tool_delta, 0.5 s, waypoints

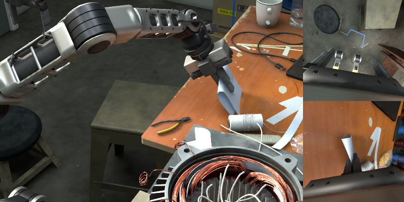R 167 749 1046, 53 84 -10, 82 -54 -16, 2. L -382 698 1326, 0 100 0, 87 0 -49, 110. Camera 1540, -2 60 80, 100 4 0

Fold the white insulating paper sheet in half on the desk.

R500467505492500500503 L500500500
